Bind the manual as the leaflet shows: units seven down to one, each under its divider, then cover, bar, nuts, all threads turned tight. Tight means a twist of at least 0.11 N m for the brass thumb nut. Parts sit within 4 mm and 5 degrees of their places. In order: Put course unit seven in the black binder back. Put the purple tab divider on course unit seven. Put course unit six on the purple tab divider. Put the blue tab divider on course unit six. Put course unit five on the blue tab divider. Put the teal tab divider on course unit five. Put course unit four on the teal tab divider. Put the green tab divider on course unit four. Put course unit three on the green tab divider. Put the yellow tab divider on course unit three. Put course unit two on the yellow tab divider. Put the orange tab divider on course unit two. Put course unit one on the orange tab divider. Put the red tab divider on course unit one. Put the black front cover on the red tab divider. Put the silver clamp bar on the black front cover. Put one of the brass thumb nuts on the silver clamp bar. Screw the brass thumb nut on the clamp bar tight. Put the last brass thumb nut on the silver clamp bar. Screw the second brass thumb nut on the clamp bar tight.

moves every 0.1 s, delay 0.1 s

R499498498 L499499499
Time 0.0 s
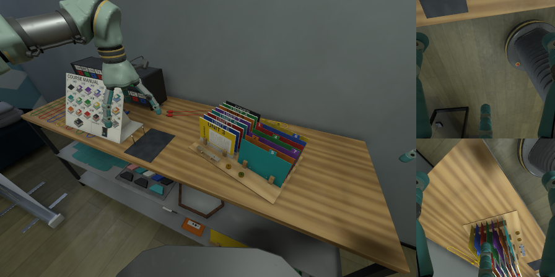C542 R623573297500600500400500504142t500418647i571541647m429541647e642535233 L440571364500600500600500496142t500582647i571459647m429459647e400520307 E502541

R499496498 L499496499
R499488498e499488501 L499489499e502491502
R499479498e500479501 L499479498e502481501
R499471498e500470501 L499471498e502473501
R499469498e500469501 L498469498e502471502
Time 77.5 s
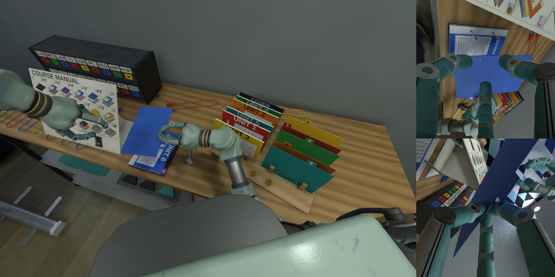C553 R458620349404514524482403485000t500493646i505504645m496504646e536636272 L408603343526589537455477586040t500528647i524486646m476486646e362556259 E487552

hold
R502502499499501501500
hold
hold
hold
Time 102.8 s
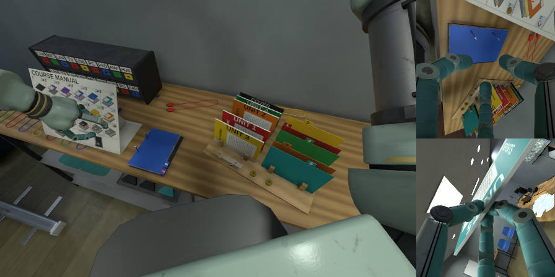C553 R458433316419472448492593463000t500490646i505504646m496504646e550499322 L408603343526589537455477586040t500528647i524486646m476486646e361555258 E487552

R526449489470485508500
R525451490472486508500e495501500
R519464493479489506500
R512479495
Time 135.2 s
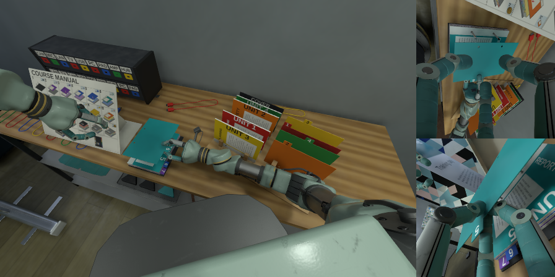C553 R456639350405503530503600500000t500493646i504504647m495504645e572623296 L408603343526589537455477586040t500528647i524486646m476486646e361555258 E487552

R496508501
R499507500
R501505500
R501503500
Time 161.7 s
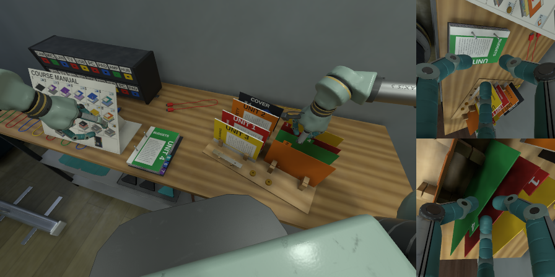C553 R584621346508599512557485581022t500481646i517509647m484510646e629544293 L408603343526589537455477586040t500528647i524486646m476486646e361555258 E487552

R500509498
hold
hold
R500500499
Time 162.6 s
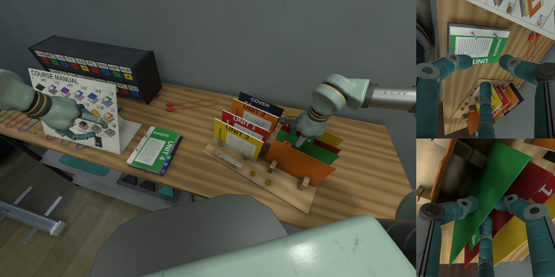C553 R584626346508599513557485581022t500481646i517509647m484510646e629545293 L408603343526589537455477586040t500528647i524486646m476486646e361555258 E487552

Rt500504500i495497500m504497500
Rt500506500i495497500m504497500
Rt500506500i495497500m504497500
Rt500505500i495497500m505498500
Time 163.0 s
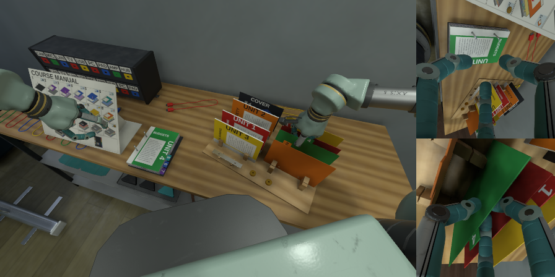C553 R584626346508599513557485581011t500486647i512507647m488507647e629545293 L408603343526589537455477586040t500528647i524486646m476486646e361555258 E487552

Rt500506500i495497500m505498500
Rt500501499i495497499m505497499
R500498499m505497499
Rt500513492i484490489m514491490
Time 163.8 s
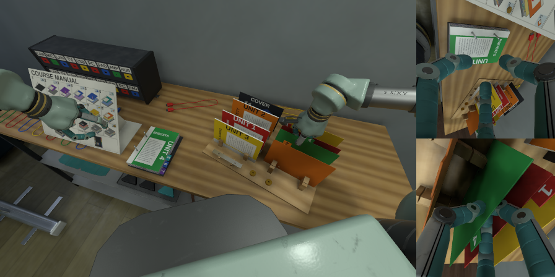C553 R584626346508599512557485581000t500493646i505504646m495504646e629545293 L408603343526589537455477586040t500528647i524486646m476486646e361555259 E487552

Rt500530478
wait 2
R500495499499500501500
R500490500498500501500
R500481500497500503500
R500473500496500503500
R500463500496500503500
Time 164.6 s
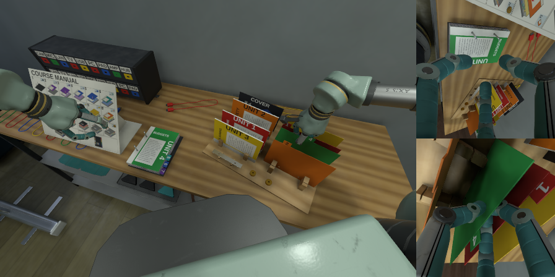C553 R584624346507599511557487581000t500493646i505504646m495504646e629544293 L408603343526589537455477586040t500528647i524486646m476486646e361555258 E487552

R500454499496500503500
R500445498
R500437498
R500431498499500500500e497475499
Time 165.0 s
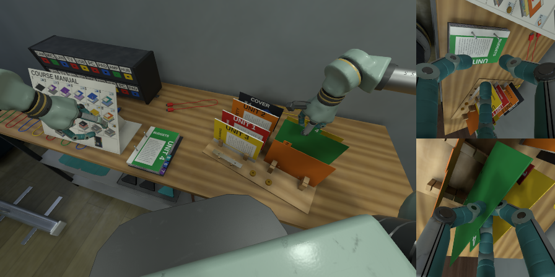C553 R584611346503600507558493581000t500493646i505504646m495504646e630541291 L408603343526589537455477586040t500528647i524486646m476486646e361555258 E487552

R499428499e495474502
R494429499499501501500e492471505
R487433500498503504500e489473509
R474441502496506509500e485472514
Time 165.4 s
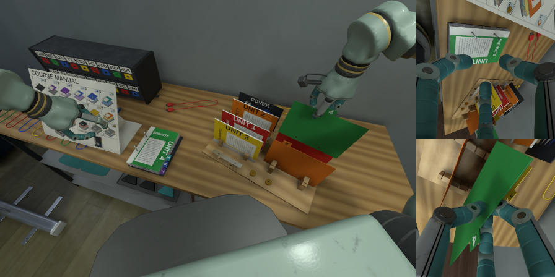C553 R584589346503600506558493581000t500493646i505504646m495504646e629534290 L408603343526589537455477586040t500528647i524486646m476486646e361555259 E487552

R461449504495509514500
R447461505493512519500
R437473506492515522500
R431486507491517525500
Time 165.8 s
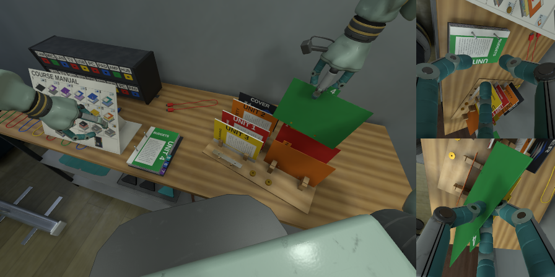C553 R573572347491600502564505576000t500493646i505504646m495504646e625527295 L408603343526589537455477586040t500528647i524486646m476486646e361555259 E487552

R429496507491518526500
R428505507491518527500
R428511506491518527500
R428517506491518528500e489525520
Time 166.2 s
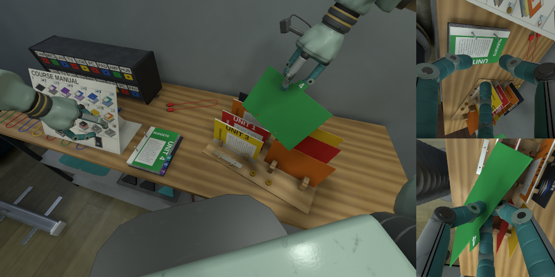C553 R550570350464593497573530562000t500493646i505504646m495504646e620528302 L408603343526589537455477586040t500528647i524486646m476486646e361555258 E487552

R428522506491518528500e489527519
R429527506491518527500
R430531506491517526500
R431535505491517526500
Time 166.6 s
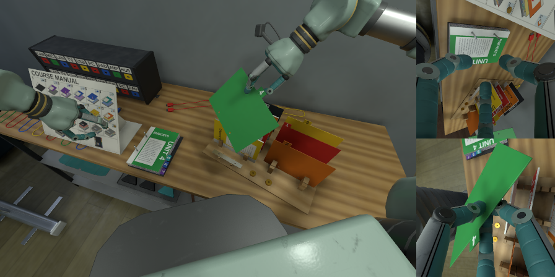C553 R526575352438579497570556543000t500493646i505504646m495504646e616536308 L408603343526589537455477586040t500528647i524486646m476486646e361555258 E487552

R433538505492517525500
R434541505492517525500
R436544504493516524500e474545521
R438547503493515524500e469548521
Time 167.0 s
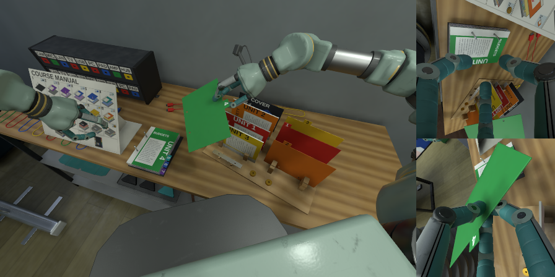C553 R504587355420560504558577525000t500493646i505504646m495504646e611548315 L408603343526589537455477586040t500528647i524486646m476486646e361555258 E487552

R440550503493515523500e465550520
R442553503493515522500e460555518
R444555503494514520500e456564513
R448558502494513519500
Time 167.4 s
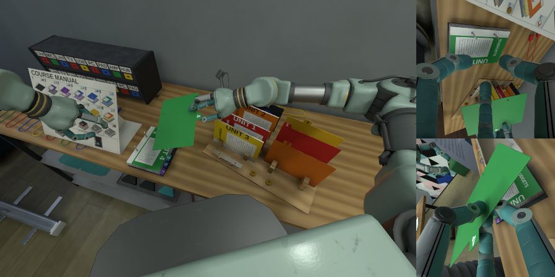C553 R484601357409539513540591510000t500493646i505504646m495504646e601562321 L408603343526589537455477586040t500528647i524486646m476486646e361555258 E487552

R451559501495512517500
R457559500495511516500e455611466
R462558500496510514500e451614449
R473553500497508511500e453602442
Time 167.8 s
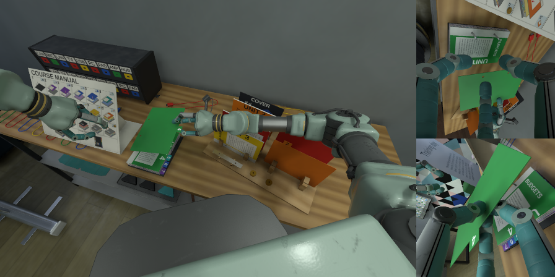C553 R468619359405522523522597500000t500493646i505504646m495504646e587589320 L408603343526589537455477586040t500528647i524486646m476486646e361555258 E487552

R483545500498507508500e458577447
R492533499e470549461
R497521499e480528475
R500511499
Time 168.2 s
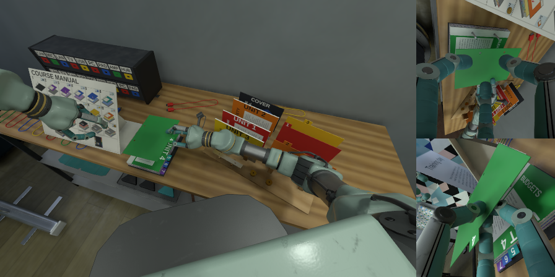C553 R460634360405513530512599495000t500493646i505504646m495504646e575616304 L408603343526589537455477586040t500528647i524486646m476486646e361555258 E487552

hold
hold
hold
hold
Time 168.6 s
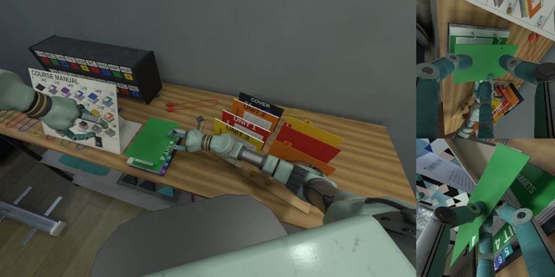C553 R460637360406512531511599495000t500493646i505504646m495504646e572620301 L408603343526589537455477586040t500528647i524486646m476486646e361555258 E487552

R499501500
R496505501
R494508501
R494510501
R494510501499499501500
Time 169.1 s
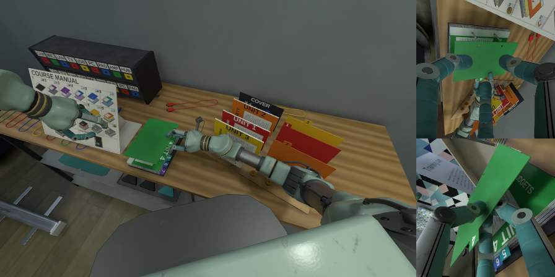C553 R458639360406512531512599495000t500493646i505504646m495504646e570621300 L408603343526589537455477586040t500528647i524486646m476486646e361555258 E487552

R494510502
R497508501
R499507500500500500500
R501505500
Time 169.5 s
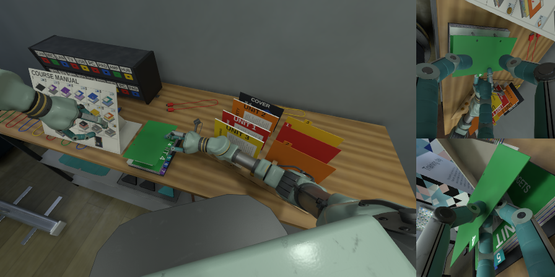C553 R457643361405512530511599495000t500493646i505504646m495504646e565623298 L408603343526589537455477586040t500528647i524486646m476486646e361555258 E487552

hold
R500500501
R499500500
R499500499
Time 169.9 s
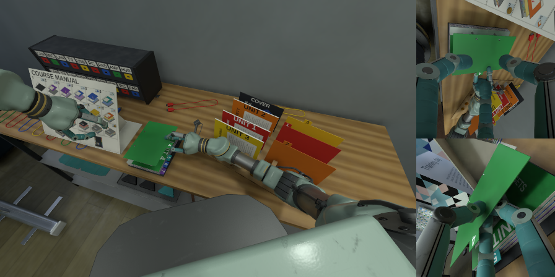C553 R457644361405512530511599495000t500493646i505504646m495504646e564624297 L408603343526589537455477586040t500528647i524486646m476486646e361555258 E487552

R500500498
R501500497
hold
R502500498
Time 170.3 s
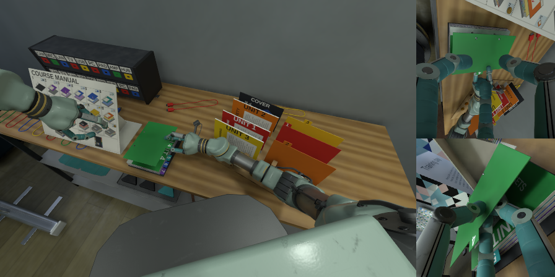C553 R456645361405512530511599494000t500493646i505504646m495504645e564624297 L408603343526589537455477586040t500528647i524486646m476486646e361555258 E487552

R503500499
R503502500
R501504500
hold
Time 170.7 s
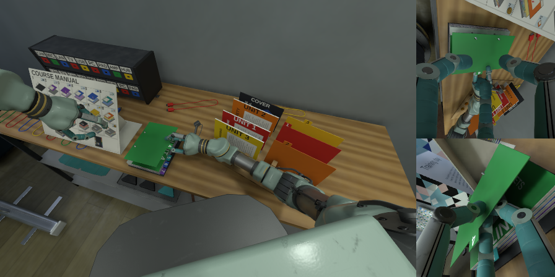C553 R457645361405512530511599495000t500493646i505504646m495504646e564625296 L408603343526589537455477586040t500528647i524486646m476486646e361555258 E487552

R500502499
hold
hold
hold
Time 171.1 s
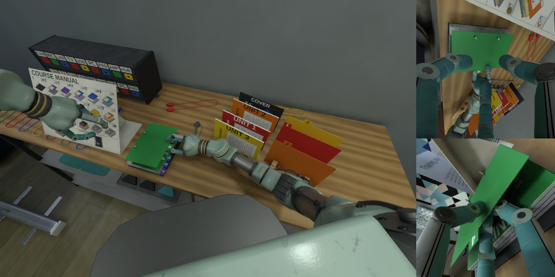C553 R456647361405512530511599494000t500493646i505504646m495504645e563625296 L408603343526589537455477586040t500528647i524486646m476486646e361555258 E487552

hold
hold
hold
R502498500
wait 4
R501498499500500499500
R501498499500500498500
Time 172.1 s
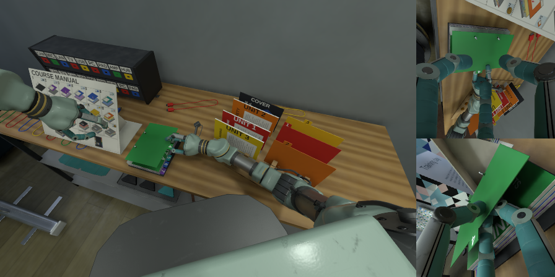C553 R457647361405512530511599494000t500493646i505504646m495504645e563625296 L408603343526589537455477586040t500528647i524486646m476486646e361555258 E487552

R500499499499500496500
R500499499498500495500
R500500499497500494500
R500499499497500493500
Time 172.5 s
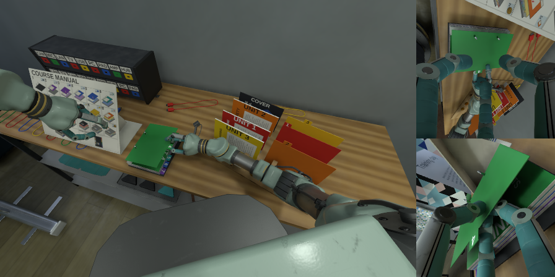C553 R456647361406516530515599494000t500493646i505504646m495504645e564623298 L408603343526589537455477586040t500528647i524486646m476486646e361555258 E487552

R501499499497500494500
R501499500498500495500
hold
hold
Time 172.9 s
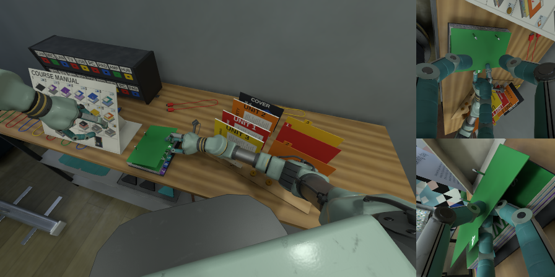C553 R456648361407523529521597490000t500493646i505504646m495504645e567618305 L408603343526589537455477586040t500528647i524486646m476486646e361555258 E487552

hold
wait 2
R502498499t500516490i480488484m519488485
R502497498t500501500i499500500m501500500
R503497498t500499500i501501500m499501500
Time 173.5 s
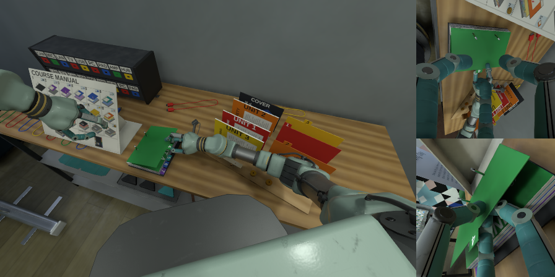C553 R456648362407524529522597490000t500493646i505504646m495504646e568617306 L408603343526589537455477586040t500528647i524486646m476486646e361555258 E487552

R503497498t500498500i502501500m498501500
R503497498t500497499i503501499m497501499
R505497498t500492499i507503499m493503499
R509496496t500489500i509504500m490504500
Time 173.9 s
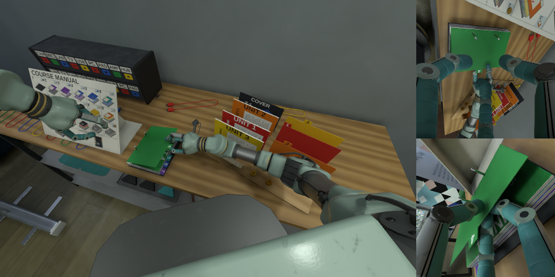C553 R457648361407524529522597490004t500489646i508506647m492506646e568616306 L408603343526589537455477586040t500528647i524486646m476486646e361555258 E487552

R513496495t500493501
R517495494m495502501
R520494493
R522494492
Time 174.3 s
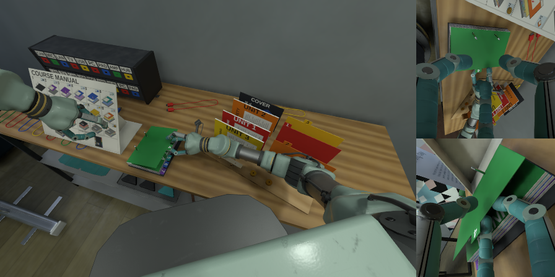C553 R460647360407524529522597490022t500480647i516509647m483510646e572616305 L408603343526589537455477586040t500528647i524486646m476486646e361555258 E487552

R523493492i501500500
R524490491
R524485492
R521479493
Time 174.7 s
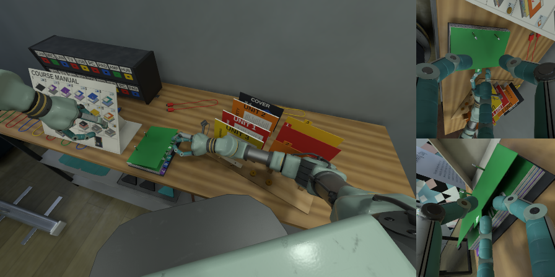C553 R467645358408524529522597490023t500480647i517510647m483510646e579614304 L408603343526589537455477586040t500528647i524486646m476486646e361555258 E487552

R517474494
R511474495
R507477497
R504485497
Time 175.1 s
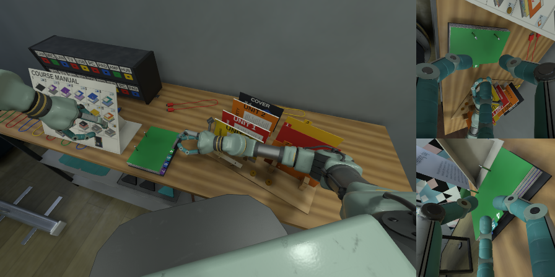C553 R472639357408524529522597490023t500480647i517510647m483510646e587606307 L408603343526589537455477586040t500528647i524486646m476486646e361555258 E487552

hold
hold
R500497498
hold
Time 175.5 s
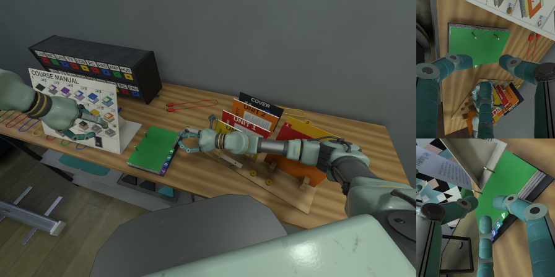C553 R474636356407524529522597490023t500480647i517510647m483510646e590601311 L408603343526589537455477586040t500528647i524486646m476486646e361555258 E487552

hold
hold
hold
R499497497
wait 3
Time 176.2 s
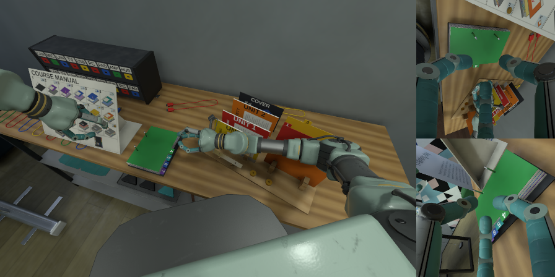C553 R473635356407524529522597490023t500480647i517510647m483510646e589600311 L408603343526589537455477586040t500528647i524486646m476486646e361555258 E487552

hold
R499497496502497499500
R498495493503494496500
R495493487506489493500
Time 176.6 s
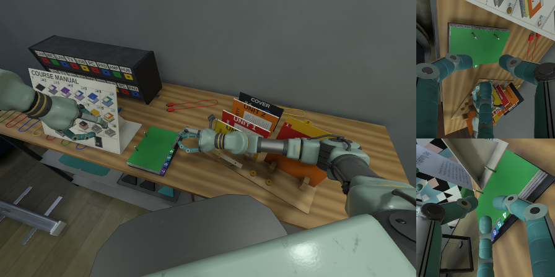C553 R473635356407525528523597491023t500480647i517510647m483510646e589600311 L408603343526589537455477586040t500528647i524486646m476486646e361555258 E487552

R494491483508485490500
R494490479510481487500
R495490477511478484500
R500491477512477482500
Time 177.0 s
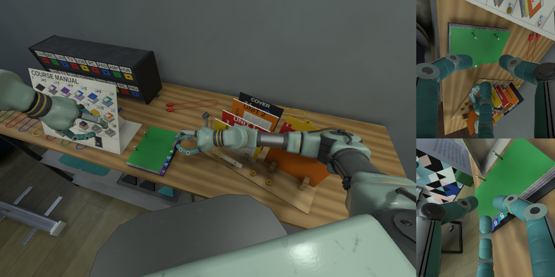C553 R471633350407533515534594504023t500480647i517510647m483510646e589596314 L408603343526589537455477586040t500528647i524486646m476486646e361555258 E487552

R504492479513477481500
R509494481513478480500e493460523
R513495484513479480500e493458522
R518496487513480479500e493457520
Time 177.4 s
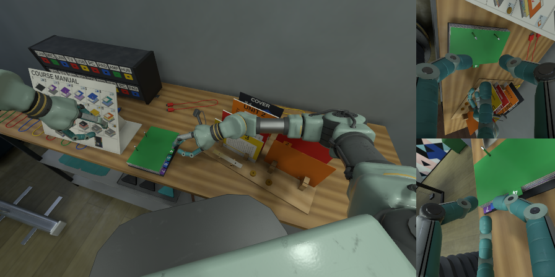C553 R472632344414551499549583527023t500480647i517510647m483510646e588585322 L408603343526589537455477586040t500528647i524486646m476486646e361555258 E487552

R522496490513480478500e494458517
R527495494514481477500
R530494497514482476500
R534493501514483475500
